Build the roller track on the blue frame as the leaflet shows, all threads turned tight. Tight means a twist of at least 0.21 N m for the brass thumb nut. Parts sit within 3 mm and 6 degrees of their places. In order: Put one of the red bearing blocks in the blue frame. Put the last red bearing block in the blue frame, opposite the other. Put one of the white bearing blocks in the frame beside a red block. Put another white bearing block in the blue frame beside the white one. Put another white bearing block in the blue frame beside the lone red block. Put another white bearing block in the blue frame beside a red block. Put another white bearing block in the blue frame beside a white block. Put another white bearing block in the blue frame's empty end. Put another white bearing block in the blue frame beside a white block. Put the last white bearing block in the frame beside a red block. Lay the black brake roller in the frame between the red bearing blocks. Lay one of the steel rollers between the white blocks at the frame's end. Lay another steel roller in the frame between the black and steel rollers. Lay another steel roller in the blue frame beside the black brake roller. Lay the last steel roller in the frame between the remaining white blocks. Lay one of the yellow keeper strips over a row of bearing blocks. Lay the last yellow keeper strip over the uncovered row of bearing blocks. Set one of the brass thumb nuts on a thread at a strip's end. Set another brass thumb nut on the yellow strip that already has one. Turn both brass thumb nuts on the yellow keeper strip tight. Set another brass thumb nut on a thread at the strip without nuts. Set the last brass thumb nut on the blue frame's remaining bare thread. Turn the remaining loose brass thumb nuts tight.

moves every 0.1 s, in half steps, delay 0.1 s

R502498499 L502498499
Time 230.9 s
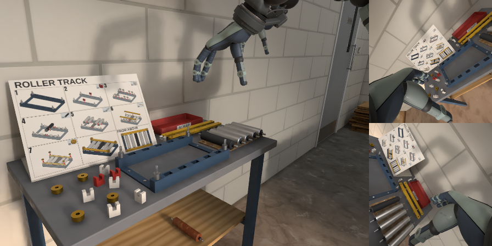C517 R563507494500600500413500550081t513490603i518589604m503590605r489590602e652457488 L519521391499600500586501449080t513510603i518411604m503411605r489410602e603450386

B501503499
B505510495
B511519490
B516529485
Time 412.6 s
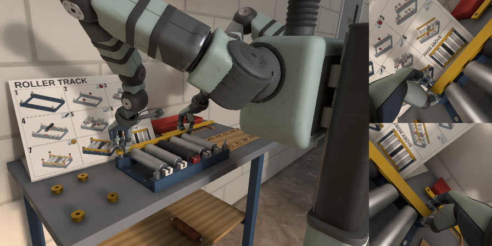C517 R503583486500600500429500570018t513524604i520554606m505555605r492536547e554482492 L452583436500600500571500429018t512475604i520445605m504445605r492464547e458484372

hold
hold
R504502504t501515496i499492498m500493498 L500500500t501484495i499508498m501508497
R504504504t500501500i500499500m500499500 Lt501500500i500501500m500501500
Rt500499500i500501500m500501500 Lt500501500i500499500m500499500
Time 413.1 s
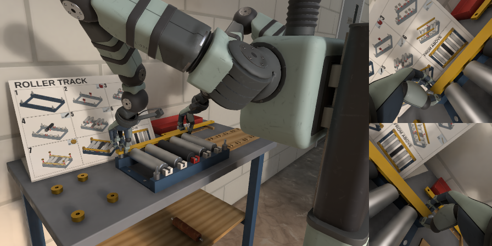C517 R503583486500600500429500570019t513523605i521555606m506555606r492536547e554482492 L452583436500600500571500429018t513476604i520445605m505445605r492464547e458484372

R506502503
Rt500500499i500501500m500501500 Lt499500500i500499500m499499500
Ri500501500m500501500 Li500499500m500499500
R503498503t500496500i500505500m500505500 L503496500t499504500i500495500m499495500
R501494501t500494500i499506499m500506499r500499504 L504494501t500505500i500495500m501495500r500501504
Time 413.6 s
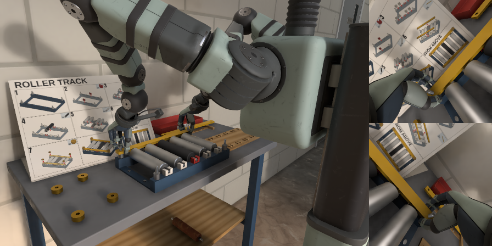C517 R503584486501600500429500570023t513521604i521557606m506557606r492536547e554482492 L452583436500600500571500429023t513479605i520443605m504443605r492464547e458484372

R503486500t500495500i499504499m500504499r500498505 L504486501m501497500r500502505
R503478500t500498500r500498506 L503478500t500502500r500502506
R503468500t500501500r500499504 L503466500i500501500r500501505
R503456497r500500503 L503456500i500501500r500500504
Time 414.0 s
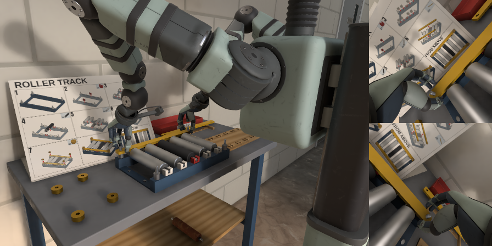C517 R503581487501600500429501571033t513516604i520562605m506562605r492534553e556479492 L452580436500600500571500429032t512483605i520438605m505439605r492466552e460481371

R503450497r500500502e525474500 L503452500
R503450500 L503450500
R501452501 L503452500
R501456501 L503456500
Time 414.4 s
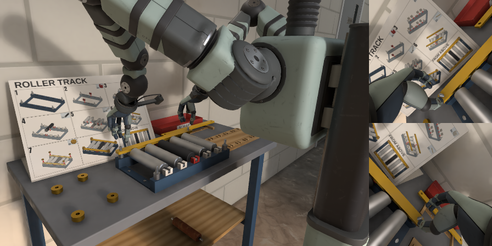C517 R503571486501600500429500571031t513518604i520562605m506562605r492534555e562473491 L452570436500600500571500429031t512483605i520439605m505439605r492466555e463475367

R503472500 L501472499
hold
hold
L501500501
